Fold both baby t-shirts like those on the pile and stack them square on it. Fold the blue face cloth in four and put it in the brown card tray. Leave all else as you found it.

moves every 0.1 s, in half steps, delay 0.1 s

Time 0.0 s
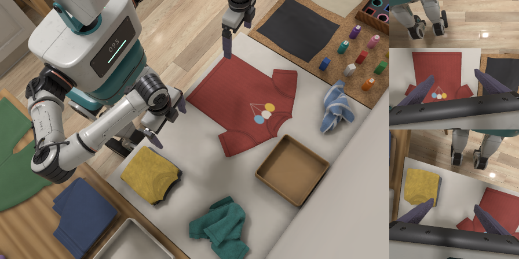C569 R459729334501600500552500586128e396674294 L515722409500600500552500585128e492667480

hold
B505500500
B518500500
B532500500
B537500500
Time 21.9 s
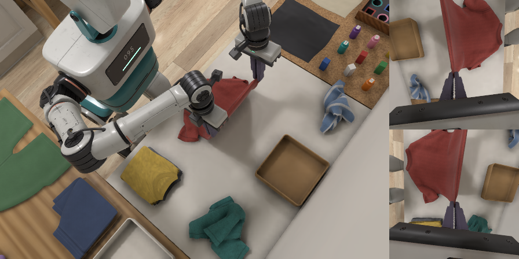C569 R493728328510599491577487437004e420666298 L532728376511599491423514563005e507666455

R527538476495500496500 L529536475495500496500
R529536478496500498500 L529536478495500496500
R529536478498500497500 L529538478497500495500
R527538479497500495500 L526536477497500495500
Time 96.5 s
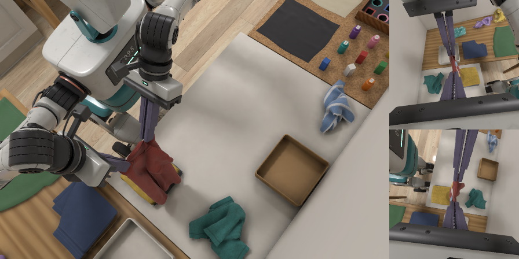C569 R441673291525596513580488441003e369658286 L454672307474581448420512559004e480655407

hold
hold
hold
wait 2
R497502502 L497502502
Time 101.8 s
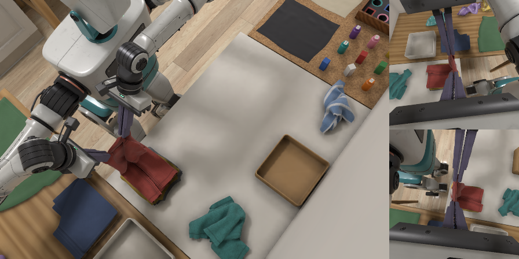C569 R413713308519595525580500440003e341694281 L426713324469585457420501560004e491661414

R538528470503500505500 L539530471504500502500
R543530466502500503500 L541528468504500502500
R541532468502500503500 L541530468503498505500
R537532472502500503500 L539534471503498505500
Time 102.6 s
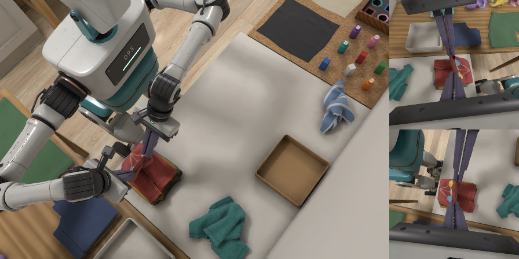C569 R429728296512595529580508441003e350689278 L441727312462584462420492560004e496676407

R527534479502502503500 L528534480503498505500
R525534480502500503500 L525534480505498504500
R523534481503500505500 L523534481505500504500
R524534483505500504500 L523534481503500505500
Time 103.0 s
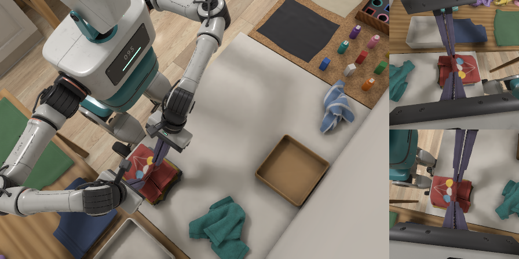C569 R435735291509594532579512441003e356687276 L447735308460584464420488559004e496683404

R523532484503500505500 L523534484503500505500
R518530484502500503500 L519530486503500505500
R511520491501500502500 L511518491
hold
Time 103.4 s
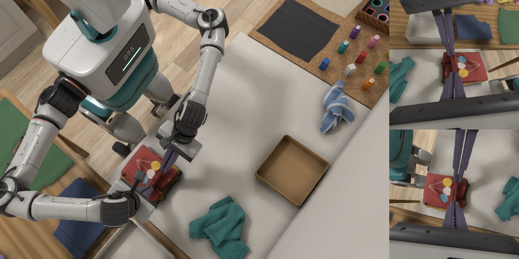C569 R440743287505594534579517441003e362687275 L452742304456583466421483559004e495690400

hold
hold
hold
hold
hold
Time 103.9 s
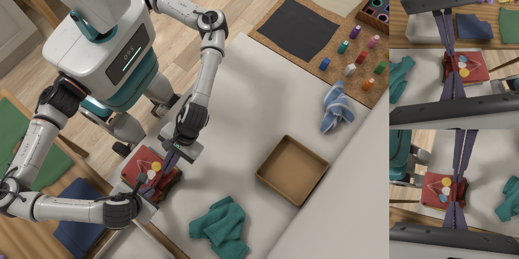C569 R440743287505594534579517441003e363687275 L452743304456583466421483559004e495690400

R502508496 L505508497
R506516494500500500519 L509516495500500500519
R507512496 L507514496
R505504497 L503504498
R506500494498500497500 L506500494498500497500
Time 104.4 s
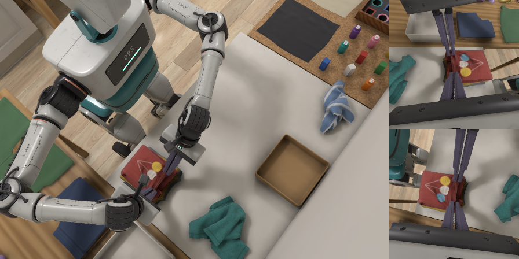C569 R441746286505594534579517441016e364687275 L454745303456583466421483559004e495692400

R513502490496500493500e498496501 L513500490496500493500
R519502486495500491500e503494501 L519502486495500491500
R524502483494500494500e507494500 L524504483496500493500
R523502481494500494500e509498499 L523504481496498493500
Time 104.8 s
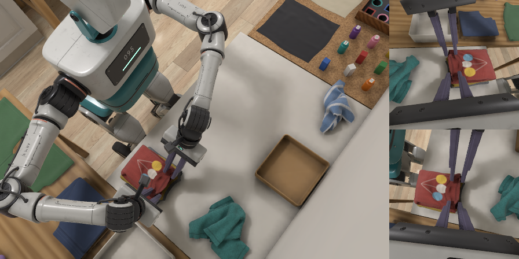C569 R444746284509594532580512441022e364686275 L456745301460584464421487560023e494691399

R521500485495500491500e503498501 L521500485493500493500
R517482489493500488500 L516480488491500489500
R514460492490500487500 L514458492490500487500
R511432495489500486500 L511432495489500486500
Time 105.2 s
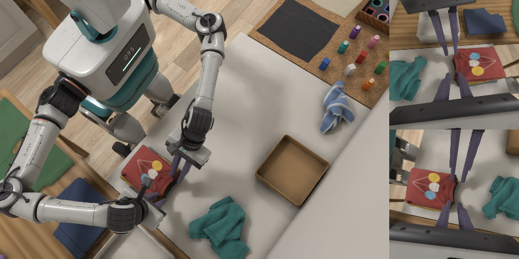C569 R448746281514595529580506440022e365686275 L461745298464585461420494560023e494690399

R508422497489500486500 L510422496489500486500
R504446500 L504446500
R502482499 L500482500
R502500499500500500500 L502500499500500500500
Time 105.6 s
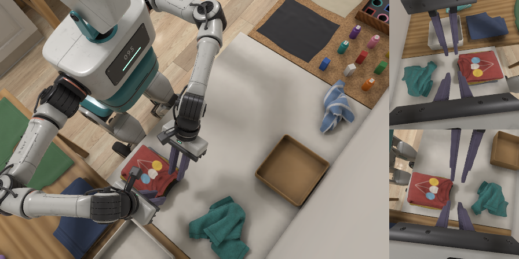C569 R450731280524595521580493441022e362683276 L463730297473584454420507560023e493681401

R500502500 L500502500
hold
R502500499500502500503 L500500500500500500504
R512498488500514500500 L495498503496500505500
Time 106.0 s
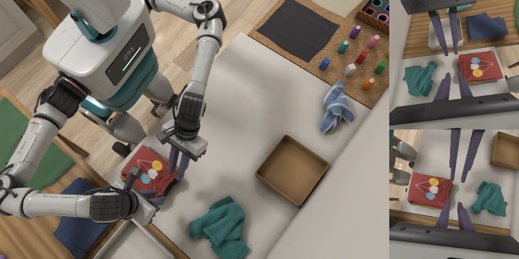C569 R451731280524595521580493441022e362683276 L463730297473584454420507560023e493681401

R522494479497526499505 L490492506490500511509
R526492477497532499500 L488490507487500513500
R525492475497532499500 L485490507487502513514e525508525
R525496475497532499503 L483494506488502512500
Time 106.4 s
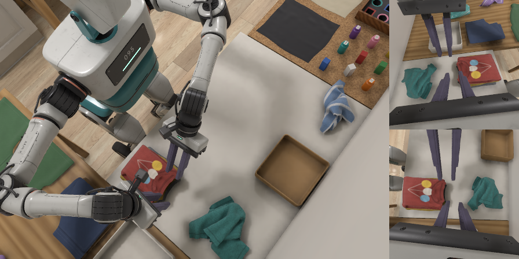C569 R454730276527595515569492428027e364682276 L461729298468580449420506559032e498683405

R527498476497532499505 L484496508488500512504
R527498476497532499500e518482503 L483496506490500514500
R526496477497530499503 L483496506490502514505
R527496476497530499500 L480498505488502512500
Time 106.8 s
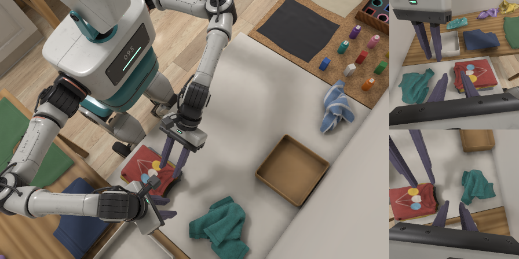C569 R460729271530595507550491414032e367679276 L457728299461572442420504559041e502686411

R527498476497532499500 L480498505487502513505
R529500478497532499500 L478498506487502513500
R527500479496532500505 L480498505488500512505
R527500479496530500500 L477500505488500512500
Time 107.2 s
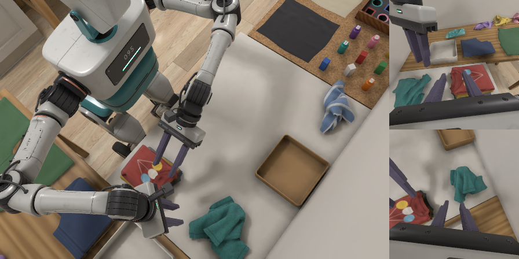C569 R466728266531595499530489405035e372676277 L453727300454563437420502560051e506691415

R527500476497530499500 L477500505488502512500
R529502478500532496500 L477500505487502513500
R529502478501532490500 L474502504485500514500
R528504480503532489500e512492504 L471504502482500513500
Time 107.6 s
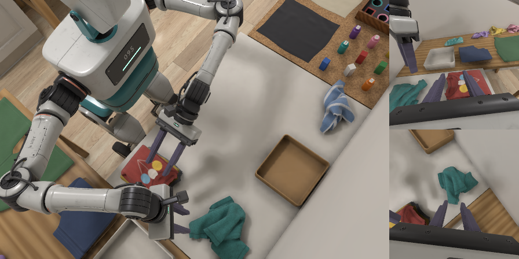C569 R472729261530595489504487401040e378674278 L448727301448551432420500561056e509697418

R528508480503532489500 L469506500482500513500
R531510481503532489500 L469510500482500513500
R531512481503532489500 L466512498482500513500
R531514481503532489500 L463514497484500512500
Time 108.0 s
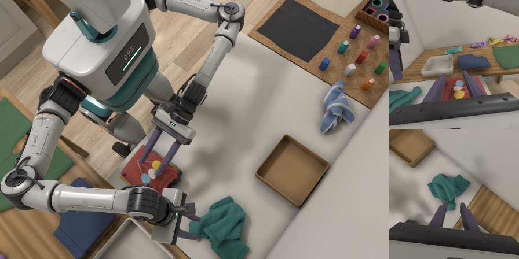C569 R479730257534593483478490403040e382673278 L441728302444536426420500560056e510706420

R532516483503532489500 L460512496484500512500
R533518484503532489500 L461514494482500513500
R534518483501532490500 L461516494482500513500
R534518483501532490500 L459516495484500512500
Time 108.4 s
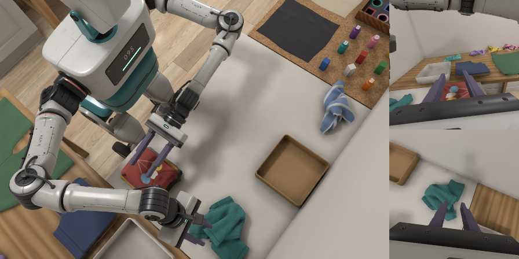C569 R485733253536591478457495410040e387673279 L434731301441522422420500560056e508716419

R531518486501530490500 L462516495484500512500
R517512489503520493500 L476510496491500508500
hold
hold
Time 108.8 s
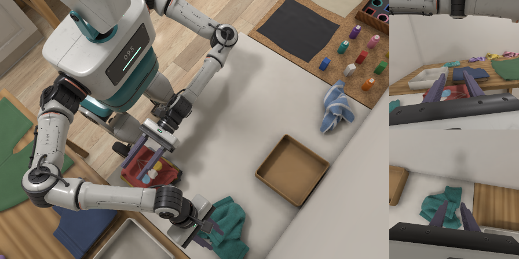C569 R492737250536588470437500422040e393674280 L425735299440507420420500560056e503730418

hold
L500518500
L500534500
L500536500
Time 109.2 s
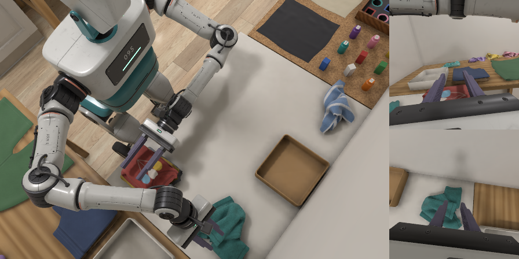C569 R492737250536588471437500423040e393674280 L425736299440507420420500560056e503731419

L500530500
L500526500
L500522500
L500518500
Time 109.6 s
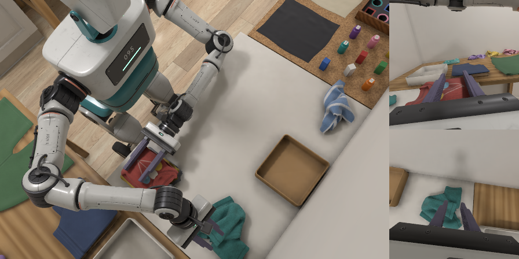C569 R492737250537588471437500423040e393674280 L425743299440507421420500560056e499741421

L500518500
L500514500
L500510500
hold
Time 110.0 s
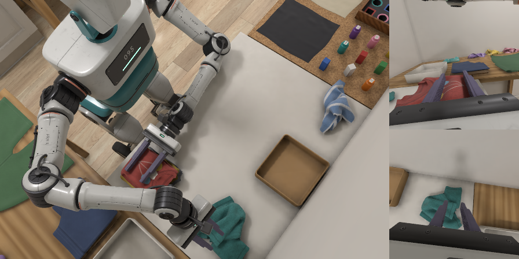C569 R492737250536588471437500423040e393674280 L425746299440507420420500560055e496745422

hold
hold
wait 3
L500478500
L501456502
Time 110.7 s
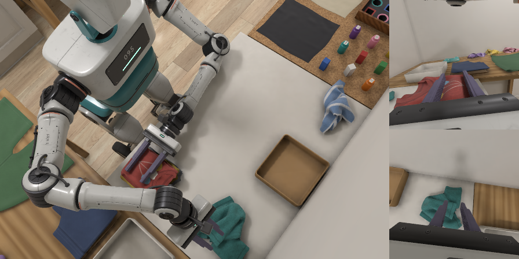C569 R492737250536588471437500423040e393674280 L425747299440507420420500560055e496746422

L502448503
L505452504
L511456510509502492500
L522460520518504484500
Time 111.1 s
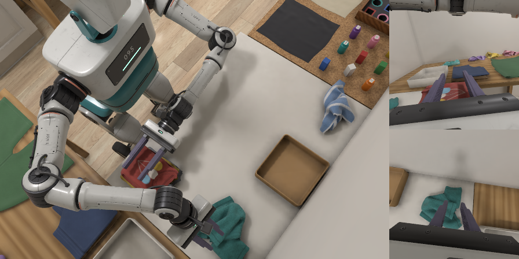C569 R492737250536588471437500423040e393674280 L426737300440507420420500560056e503733420

L541464531523502481500
L553466540524502483500
L563468548524502483500
L567472555522504482500
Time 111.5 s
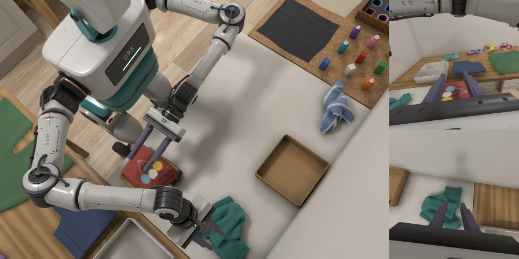C569 R492737250537588471437500423040e393674280 L434729306441528424421500561056e511707423

L569478554522504482500
L569484551523502481500
L567488551522502482500
L565492549517500482500e505460542
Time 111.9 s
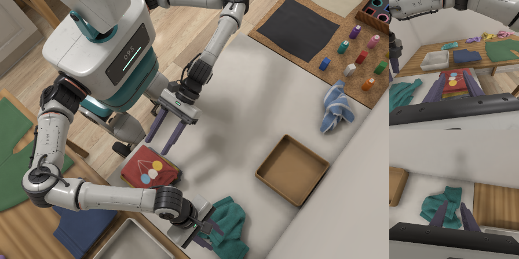C569 R492737250537588471437500423040e393674280 L449724318445548432422500563056e514698434

L565494549515500482500
L568494549515500482500
L570496548516500483500
L571496550515498482500
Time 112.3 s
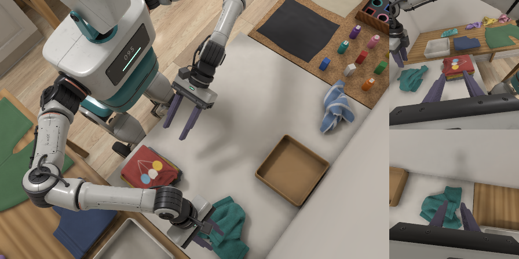C569 R492737250537588471437500423040e393674280 L464722329453563438422503563056e515690443

L572496552515498482500
L576498554515500482500
L578498553517500482500
L571498550516500483500e494474525
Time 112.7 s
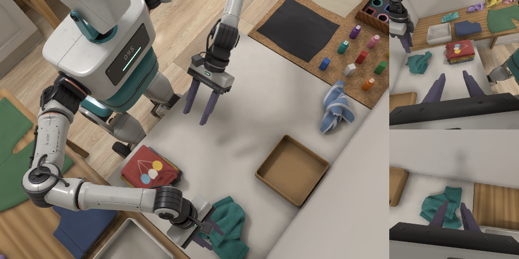C569 R492737250537588471437500423040e393674280 L480721341463575445422507563056e515686451

L543500532510500489500e496482517
hold
hold
R500500500 L499500498
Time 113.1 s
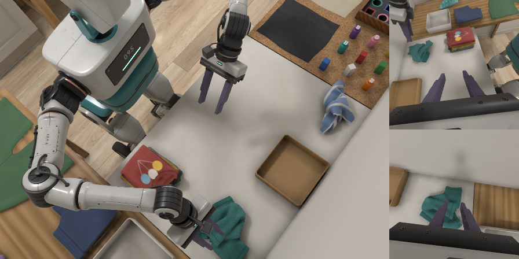C569 R492737250537588471437500423040e393674280 L490721348469581451423508563056e514683454

R500500500498498501500 L500500500
R498500501494486501500
R496500500492472503500
R493498500492468503500
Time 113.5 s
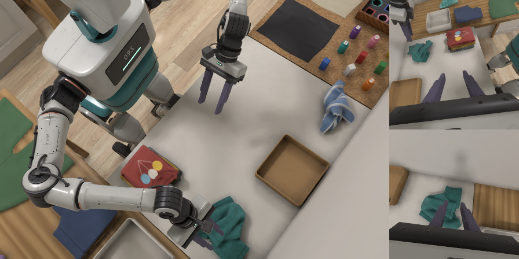C569 R492737250537588470440498420040e393674280 L490721348469582451423508563056e514683454

R496500500490468504500
R496502500490466504500e483502496
R496502500490466504500
R494500499490468504500
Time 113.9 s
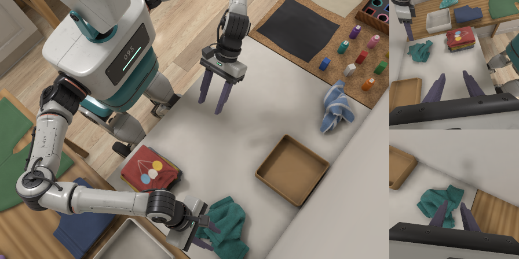C569 R491737250542587474462491408040e388675278 L490721348469582451423508563056e514683454

R496500500490468504500
R497502499490466504500
R497502499492466503497
R497500499492468503500
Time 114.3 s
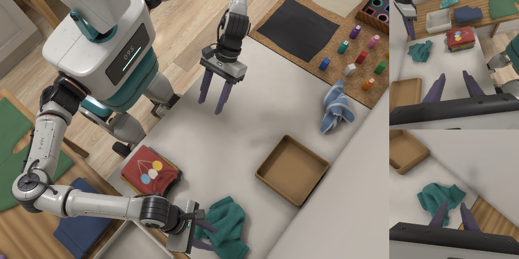C569 R490737250545587478484484403040e385677277 L490721348469582451423508563056e514683454

R497500499490468504500
R497502499490468504500
R496502498490468504500
R497500499490466504500
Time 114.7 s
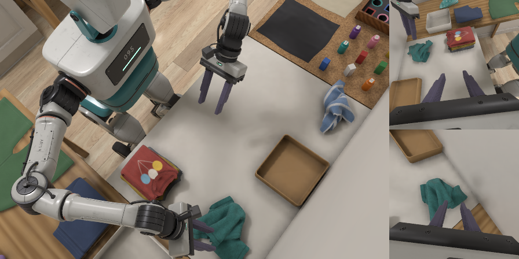C569 R489738250548586485512476404040e383680276 L490721348469582451423508563056e514683454

R498502501490466504500
R499502498490468504500
R499502498490468504500
R500502500490466504500
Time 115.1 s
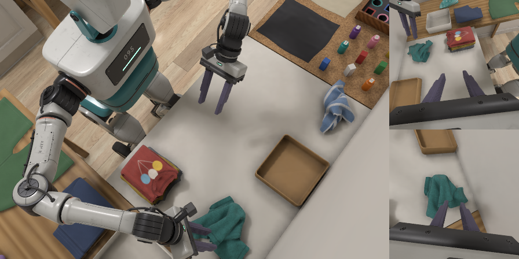C569 R489738249549587490536470412037e383682275 L490721348469582451423508563056e514683454

R500500500490466504500
R498502501490468504500
R500502500490468504500
R500502500490468499500
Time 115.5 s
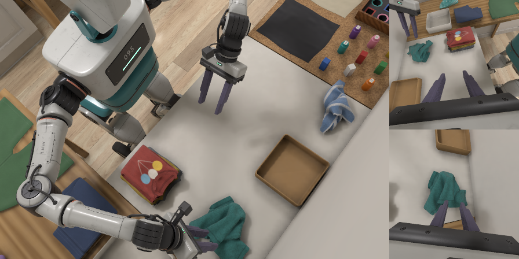C569 R489738249548588496558465426037e385684275 L490721348469582451423508563056e514683454

R502504499490468495500e494504499
R502504499489470493500
R502502499489470493500
R500506500489470493500
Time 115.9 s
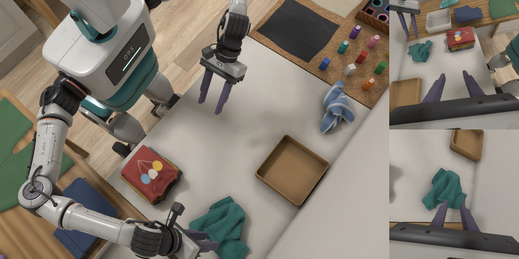C569 R489739249550586501573458445037e385685275 L490721348469582451423508563056e514683454

R501506497489470493500
R502508499489470493500
R503508498489470493500
R503510498489470493500
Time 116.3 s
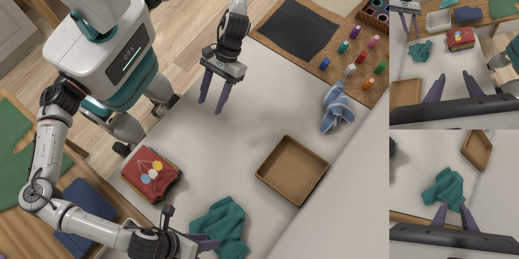C569 R489740249554584506581450468037e383688274 L490721348469582451423508563056e514683454

R504508500490470495500
R503510498490470495500
R504510500489468493500
R503510498489468493500
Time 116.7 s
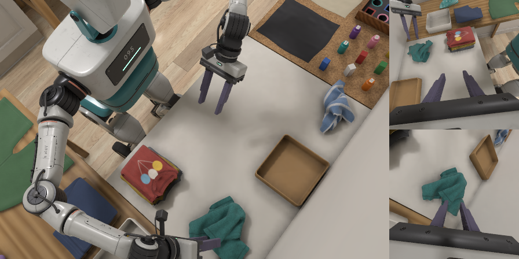C569 R490742249556582512583445491037e385691273 L490721348469582451423508563056e514683454

R503512498489470493500
R506512499489470493500
R506512499489470493500
R506512499489470493500
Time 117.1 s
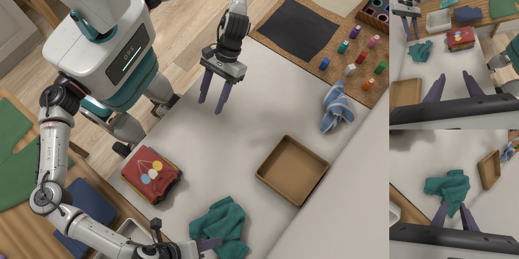C569 R491745248557580518579441516037e387694273 L490721348469582451423508563056e514683454

R506512499489470493500
R506514499489470493500
R505512497490472495500
R503508498493482497500
